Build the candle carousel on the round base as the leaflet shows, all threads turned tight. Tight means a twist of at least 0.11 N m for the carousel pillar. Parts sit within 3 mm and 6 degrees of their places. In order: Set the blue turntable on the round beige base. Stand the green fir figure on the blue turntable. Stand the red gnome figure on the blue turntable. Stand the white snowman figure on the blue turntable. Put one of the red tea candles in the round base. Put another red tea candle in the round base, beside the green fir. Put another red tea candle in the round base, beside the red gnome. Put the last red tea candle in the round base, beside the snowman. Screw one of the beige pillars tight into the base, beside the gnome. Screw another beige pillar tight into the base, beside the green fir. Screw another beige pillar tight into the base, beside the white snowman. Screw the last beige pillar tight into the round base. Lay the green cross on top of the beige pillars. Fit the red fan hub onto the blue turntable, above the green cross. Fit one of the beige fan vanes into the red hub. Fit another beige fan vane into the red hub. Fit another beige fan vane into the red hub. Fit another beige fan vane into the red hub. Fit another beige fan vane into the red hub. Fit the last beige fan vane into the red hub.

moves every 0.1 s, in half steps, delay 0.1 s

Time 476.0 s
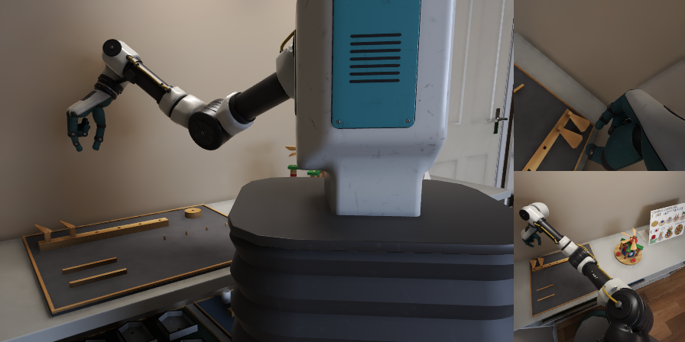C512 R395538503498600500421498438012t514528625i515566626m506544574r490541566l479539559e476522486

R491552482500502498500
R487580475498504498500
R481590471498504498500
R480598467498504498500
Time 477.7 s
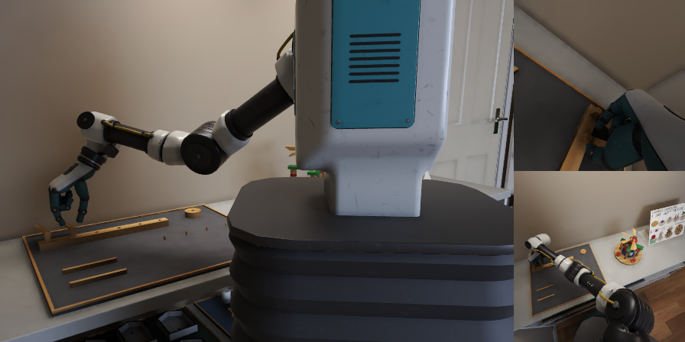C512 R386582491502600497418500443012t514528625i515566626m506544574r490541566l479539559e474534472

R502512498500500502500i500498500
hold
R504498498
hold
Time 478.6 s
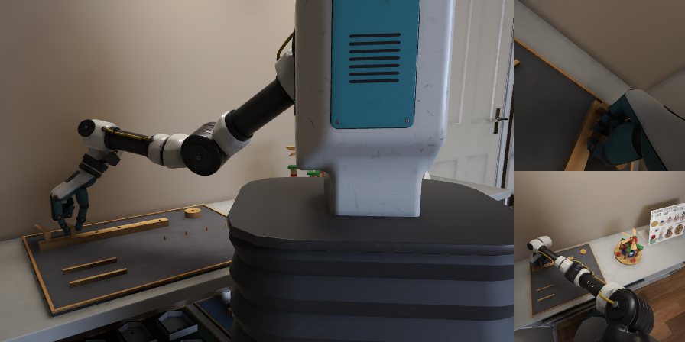C512 R386586491501600497418499443002t515534625i516559626m506544575r490541566l479539559e474534471

Rt500506498i501493497m500500497r500500498l500500498
R502496498r500500497
Rt501507498m500500497l501500497
Rt501506498m500500497r499500497
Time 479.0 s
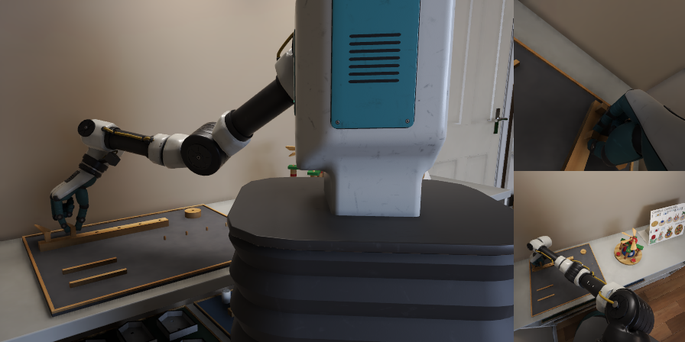C512 R386586491501600497418499443001t515534625i516557626m506544572r491541564l479539558e474534471

Ri501495498m500500497r499500497l500500498
hold
Rm500500497r500501498l500501498
R502484498
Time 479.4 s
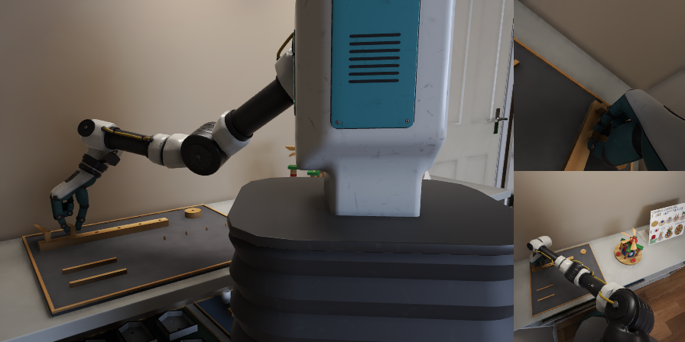C512 R386586491501600497418499443001t515535624i516558625m506544569r490541561l479540555e474534471

R504462498500502500500
R510438505500510500500
R523420521502522500500
R534416534502534498500
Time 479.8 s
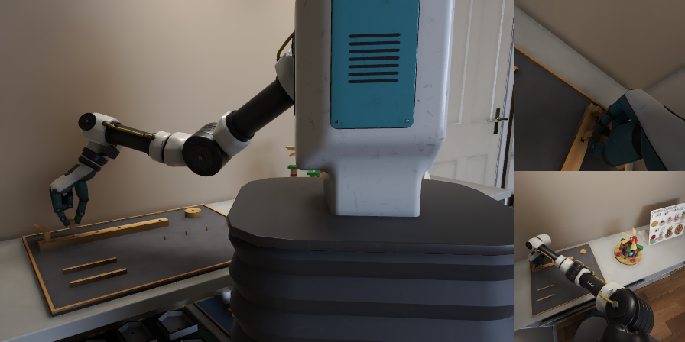C512 R386580492501600497416499445001t515535624i516558625m506544567r490541559l479541554e475535472

R540418538502540498500
R540424538500542500500
R540426538500542500500
R540428538502542500500
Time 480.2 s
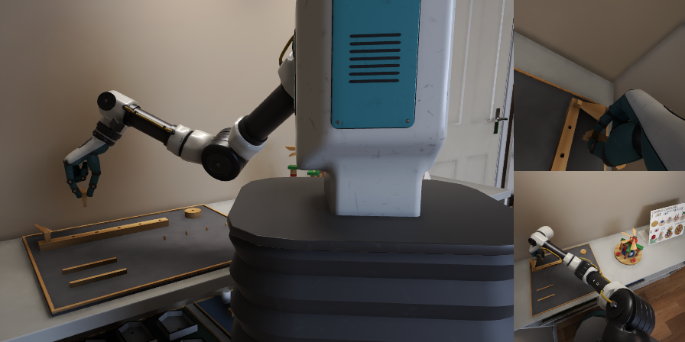C512 R393564499501600498405500468001t515535624i516558625m506544567r490541559l479541554e485539480

R538428538502540500500
R540428538502540500500
R540428538500542500500
R540428538502542500500
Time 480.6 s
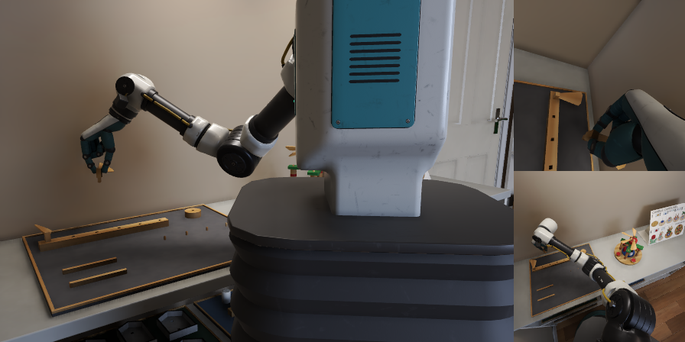C512 R401551508500600499400500496001t515535624i516558625m506544567r490541559l479541554e492538487

R540428538502542498500
R536430536502538498500
R532440530500532500500
R523460521500522500500
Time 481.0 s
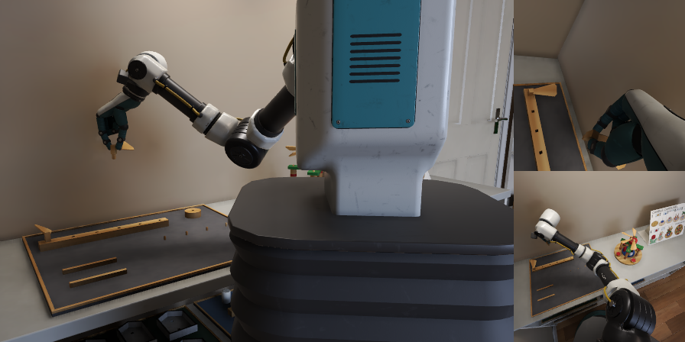C512 R408537516500600500403500524001t515535624i516558625m506544567r490541559l479541554e496534494

R512478509
hold
hold
hold
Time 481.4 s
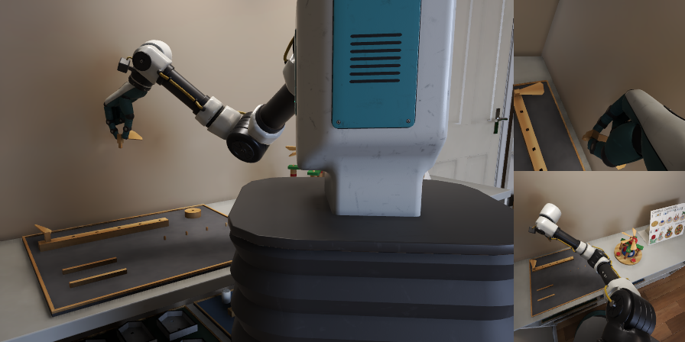C512 R411532519500600500406500534001t515535624i516558625m506544567r490541559l479541554e496531496

hold
B499499494
B496497483
B493496470
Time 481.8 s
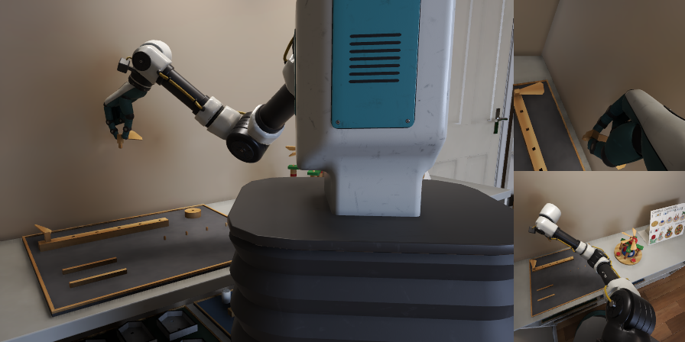C512 R412532519500600500406500534001t515535624i516558625m506544567r490541559l479541554e497531496

B490494459
B487493449
B485491440
B484491432
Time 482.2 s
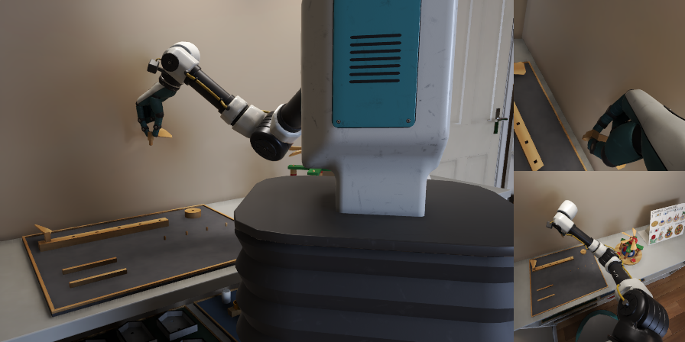C512 R432532535500600500411500545001t515535624i516558625m506544567r490541559l479541554e514531502

B483490426
B481490422
B481489422
B481489422
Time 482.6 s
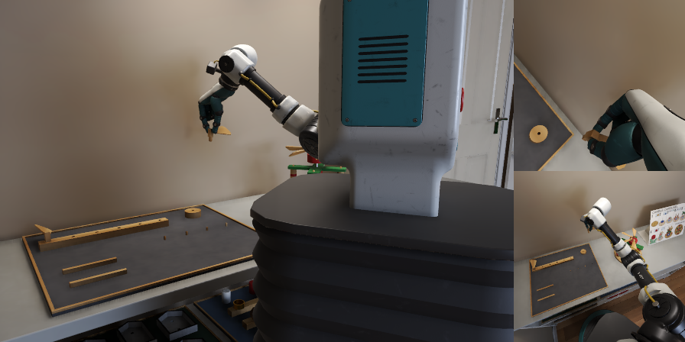C512 R472532556500600500422500563001t515535624i516558625m506544567r490541559l479541554e546531506

B482490424
B483491430
B485491437
B487492445
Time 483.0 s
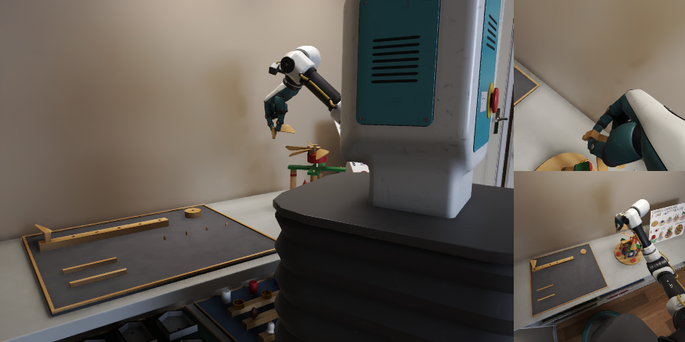C512 R519532568500600500438500579001t515535624i516558625m506544567r490541559l479541554e579531503

B489494455
B492495466
B495497477
hold
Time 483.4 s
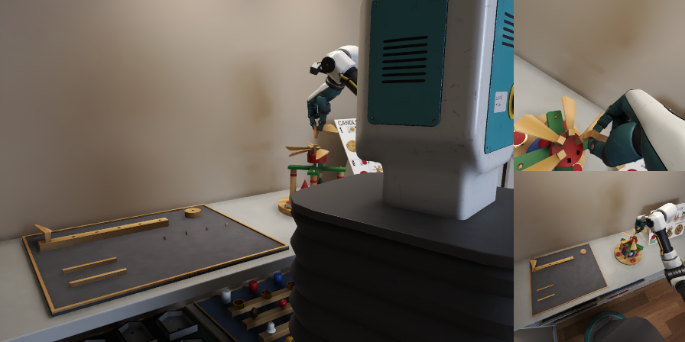C512 R549532570500600500450500586001t515535624i516558625m506544567r490541559l479541554e600531497

hold
hold
hold
hold
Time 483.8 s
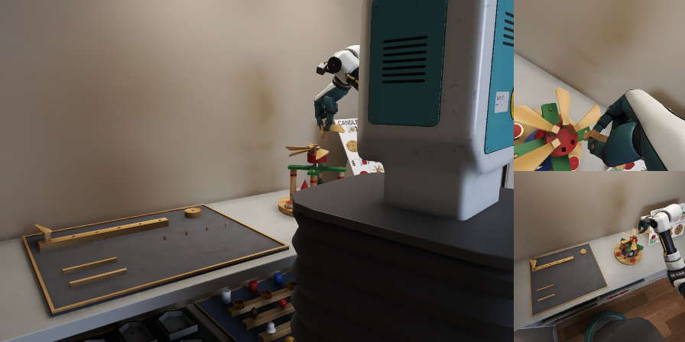C512 R552532570500600500451500587001t515535624i516558625m506544567r490541559l479541554e602531496

hold
hold
hold
hold
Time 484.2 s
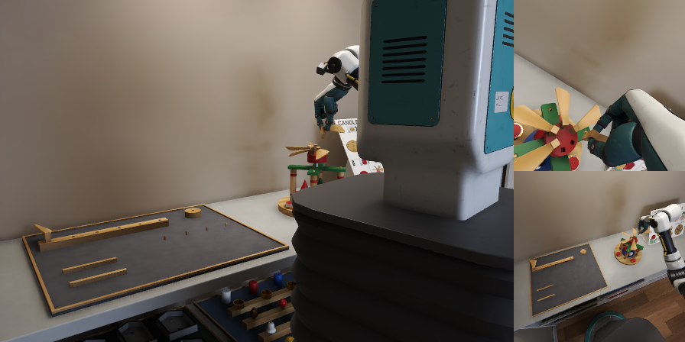C512 R553532570500600500451500587001t515535624i516558625m506544567r490541559l479541554e602531497

R496516496500498494500
R492536496497498488500
R490548495497498486500
R492542496497498488500
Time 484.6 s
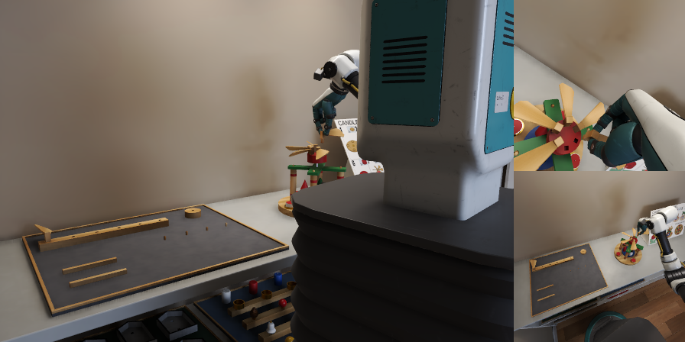C512 R552537570505600499450504587001t515535624i516558625m506544567r490541559l479541554e599533496

R496524496
R500506496
hold
hold
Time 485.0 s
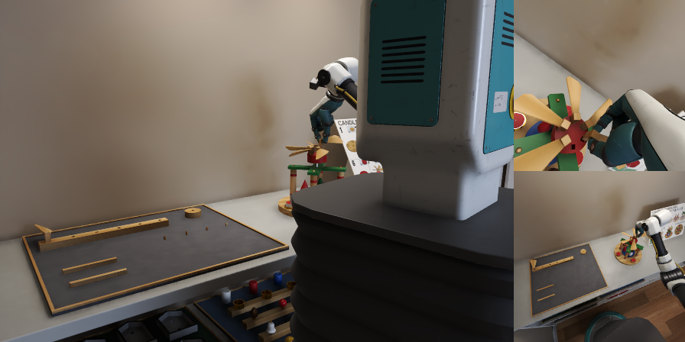C512 R551542570509600498450506586001t515535624i516558625m506544567r490541559l479541554e595536494

Rt502506498
R500498496502498500500
R500500494506494502500
R502502494508492502500
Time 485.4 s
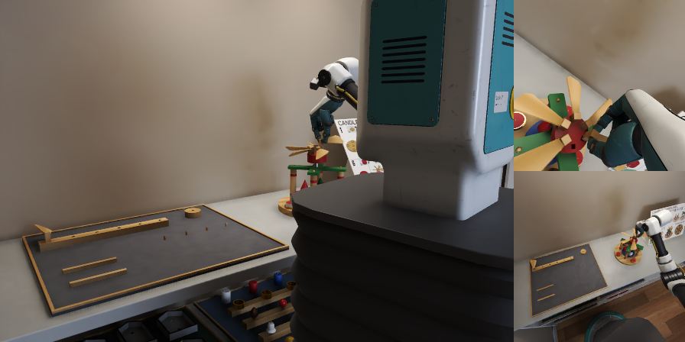C512 R551542570509600499449505586001t516535624i516558625m506544567r490541559l479541554e596536494

hold
R500500496
R498502498
R498504498
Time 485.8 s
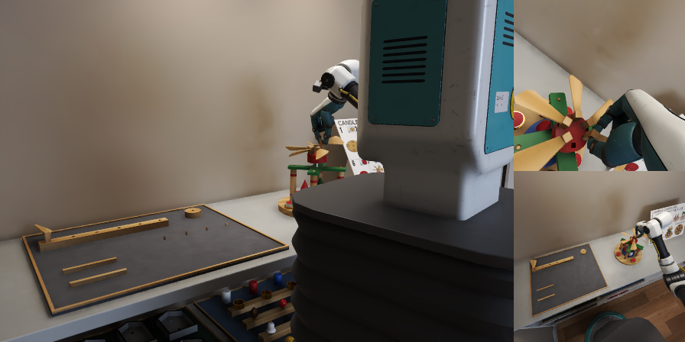C512 R552543569508600502446503584001t516535624i516558625m506544567r490541559l479541554e599537493

R500502498
R502500496
hold
R500498496t500506499
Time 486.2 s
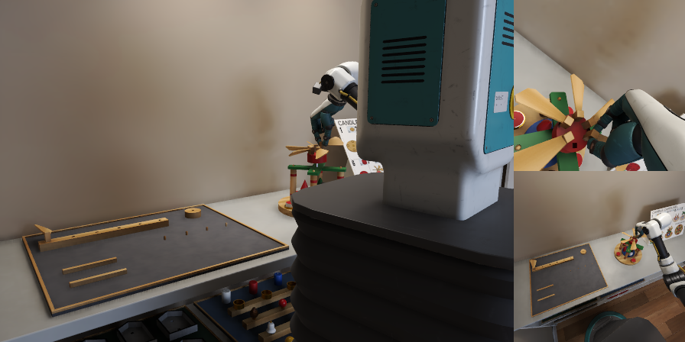C512 R552544569508600502446503584001t516535624i516558625m506544567r490541559l479541554e599537493

hold
hold
R500502498
R500508498
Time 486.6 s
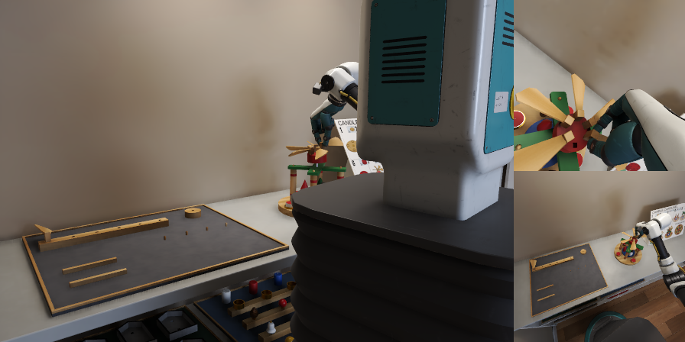C512 R551544569508600502446503584001t516535625i516558625m506544567r490541559l479541554e600537492

R500512496
R500510496t500505499i500496499
Rt500502500i500499500
Rt500499500i500501500
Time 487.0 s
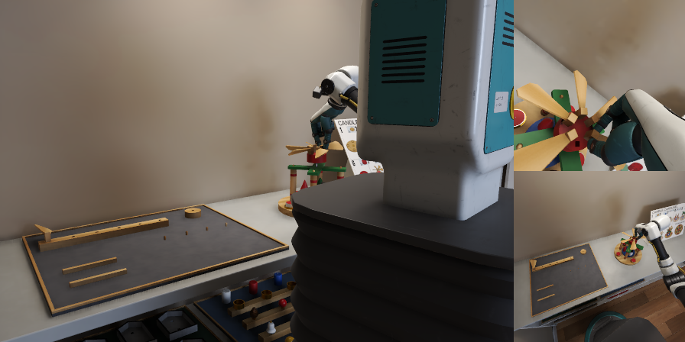C512 R552547569508600502446503584001t515535625i516558626m506544567r490541559l479541554e600538492

R500498498t500496500i500503500
Ri500503500
Ri500503500
hold
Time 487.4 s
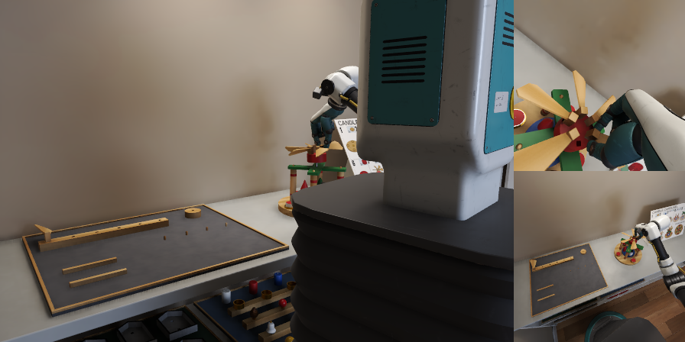C512 R552547569508600502446503584006t515532625i516561626m506544567r490541559l479541554e600538492

hold
R500496496500498500500
R498494498500492500500i499501500
R498494500500482500500
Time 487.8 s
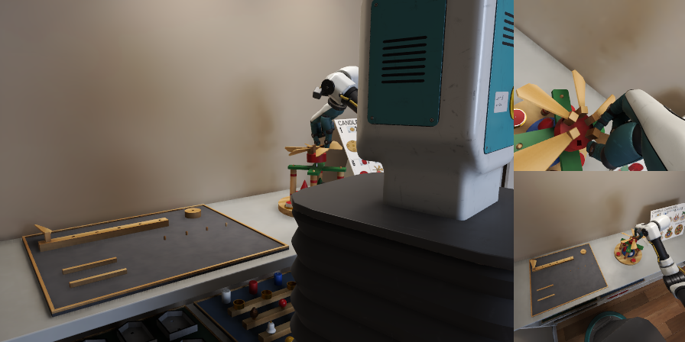C512 R552547569508600502446503584007t515531625i516562626m506544567r490541559l479541554e600538492

R496494502502474500500
R496494502502466500500
R496496502500464500500
R496496502500462502500
